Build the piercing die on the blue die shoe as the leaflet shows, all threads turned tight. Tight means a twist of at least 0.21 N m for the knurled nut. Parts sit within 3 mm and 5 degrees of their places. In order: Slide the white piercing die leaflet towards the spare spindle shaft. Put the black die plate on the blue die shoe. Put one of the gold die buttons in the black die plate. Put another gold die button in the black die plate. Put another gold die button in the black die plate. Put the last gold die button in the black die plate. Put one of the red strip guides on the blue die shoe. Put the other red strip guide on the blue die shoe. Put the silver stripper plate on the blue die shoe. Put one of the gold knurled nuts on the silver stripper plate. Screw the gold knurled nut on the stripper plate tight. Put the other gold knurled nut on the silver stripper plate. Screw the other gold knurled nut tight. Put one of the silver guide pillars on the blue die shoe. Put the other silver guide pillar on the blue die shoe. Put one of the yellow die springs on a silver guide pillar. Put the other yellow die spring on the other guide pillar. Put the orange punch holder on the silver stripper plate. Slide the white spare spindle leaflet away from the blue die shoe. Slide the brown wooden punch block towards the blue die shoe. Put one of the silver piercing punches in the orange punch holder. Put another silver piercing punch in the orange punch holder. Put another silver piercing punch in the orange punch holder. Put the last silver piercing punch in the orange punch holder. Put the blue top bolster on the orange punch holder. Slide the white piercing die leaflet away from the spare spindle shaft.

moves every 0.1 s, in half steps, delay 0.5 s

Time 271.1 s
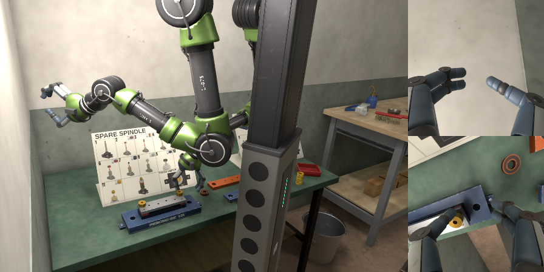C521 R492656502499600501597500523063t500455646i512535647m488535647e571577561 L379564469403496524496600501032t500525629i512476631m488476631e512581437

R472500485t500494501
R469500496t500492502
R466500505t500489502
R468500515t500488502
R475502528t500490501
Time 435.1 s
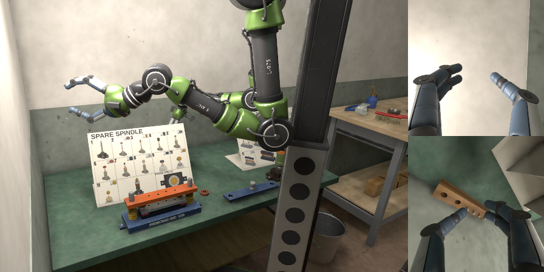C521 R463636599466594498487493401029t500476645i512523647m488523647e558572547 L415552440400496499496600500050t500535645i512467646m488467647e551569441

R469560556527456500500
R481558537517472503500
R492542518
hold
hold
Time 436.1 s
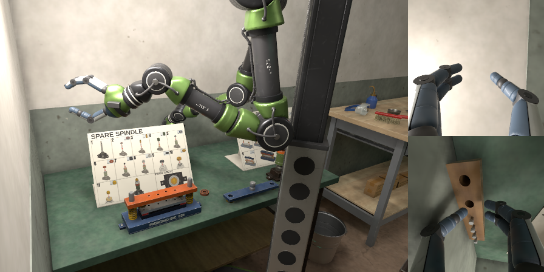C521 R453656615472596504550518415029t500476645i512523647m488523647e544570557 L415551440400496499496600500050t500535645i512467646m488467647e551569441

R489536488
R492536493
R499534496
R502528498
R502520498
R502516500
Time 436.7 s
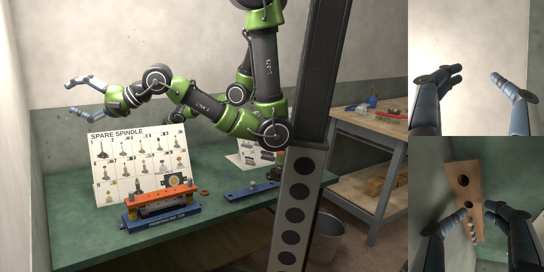C521 R452659614472596504550518415029t500476645i512523647m488523647e542570557 L415551440400496499496600500050t500535645i512467646m488467647e551569441

R502512500
R502510500
R502506500
hold
hold
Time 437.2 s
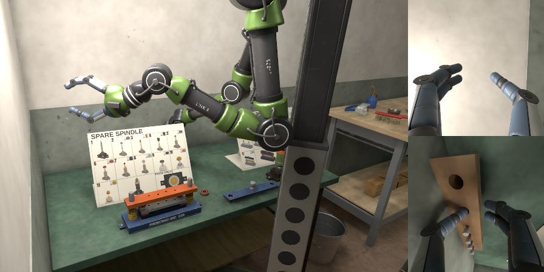C521 R451665614473596504551518416029t500476645i512523647m488523647e538569559 L415551440400496499496600500050t500535645i512467646m488467647e551569441

hold
Rt500504500i500496500m500495500
Ri500495500
Rt500504500i500495500m500495500
Rt500499500i500495500m500495500
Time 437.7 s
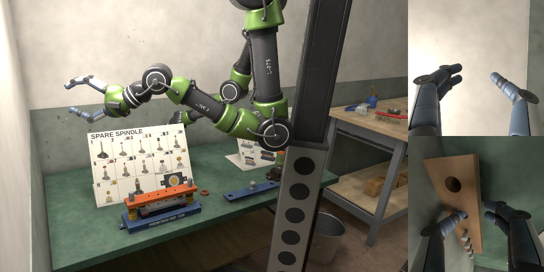C521 R451668614473596504551518416029t500476645i512523647m488523647e536568560 L415552440400496499496600500050t500535645i512467646m488467647e551569441

Rt500499500i500495500m500495500
Ri500495500m500495500
Ri500495500m500494500
Ri500495500m500494500
Ri500499500m500499500
Rt500509497i500494497m500494497
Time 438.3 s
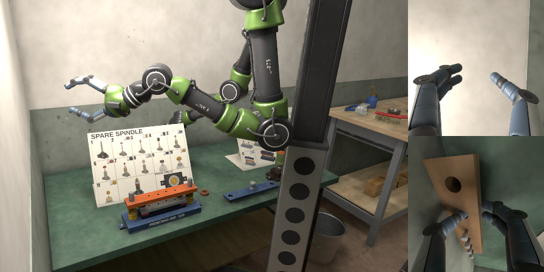C521 R451668614473596504551518416021t500479646i512517647m488517647e536568560 L415551440400496499496600500050t500535645i512467646m488467647e551569441

Rt500517494i500489495m500489495
Rt500522491i500484493m500484492
Rt500515495i500489496m500489495
Rt500513495
R504498499500500502500
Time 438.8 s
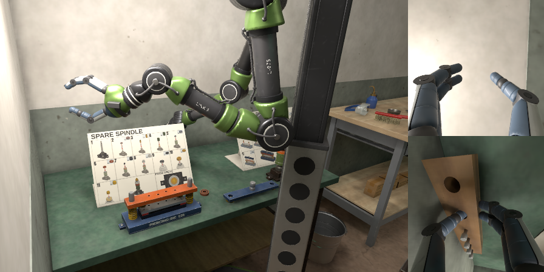C521 R451668613473596504551518416018t500477646i512513647m488512647e536568560 L415551440400496499496600500050t500535645i512467646m488467647e551569441

R509498494
R518498488
R525498482
R528496480500502500500
R530496479t500516494i500488495m500488495
R528496480t500518493i500486494m500487494
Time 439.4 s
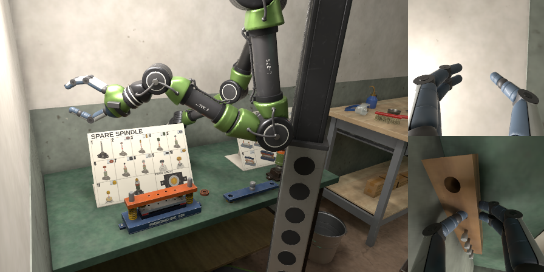C521 R451668614473596504551518416014t500480645i512512646m488511646e536568560 L415551440400496499496600500050t500535645i512467646m488467647e551569441

R526498480t500520492i500484493m500485494
R526498480
R528498480
R528498480500502500500m500486493
R528498480
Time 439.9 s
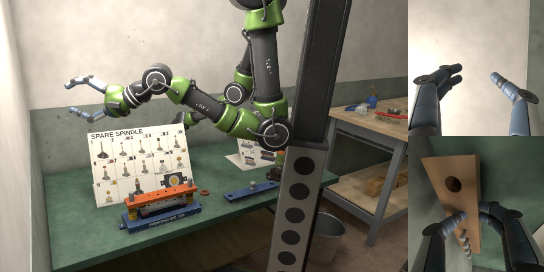C521 R455668611473596504550518415014t500480645i512512646m488510646e542570557 L415551440400496499496600500050t500535645i512467646m488467647e551569441

R528498480
R528498480
R528498480
R528498480
R529498482500502502500
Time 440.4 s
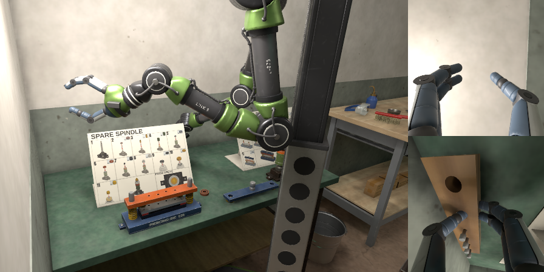C521 R460668607473596504550517415014t500480645i512512646m488510646e548571553 L415551440400496499496600500050t500535645i512467646m488467647e551569441

R527498482
R523498485
R516498488
hold
hold
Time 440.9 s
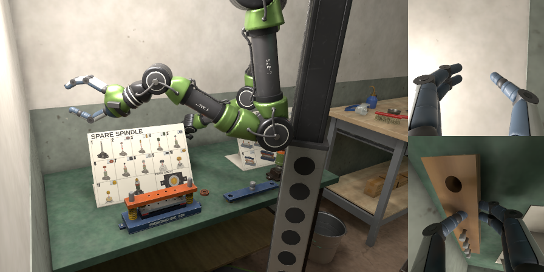C521 R466668602473596504549517415014t500480645i512512646m488510646e554572550 L415551440400496499496600500050t500535645i512467646m488467647e551569441

hold
hold
hold
R502496498
hold
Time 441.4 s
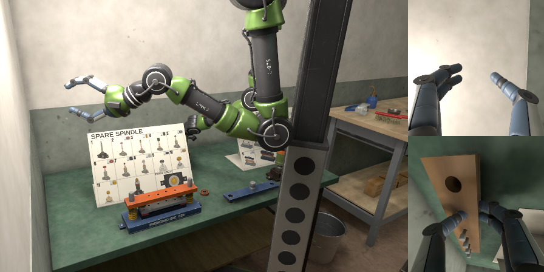C521 R469668600473596504548517414014t500480645i512512646m488510646e558572547 L415551440400496499496600500050t500535645i512467646m488467647e551569441

hold
hold
Rt500510496i500492496m500493497
Rt500499500i500499500m500499500
Rt500498500i500501500m500501500
Rt500498500i500503500m500503500
Rt500497500i500504500m500504500
Rt500496500i500508500m500509500
Rm500509500
Rt500500501i500505500
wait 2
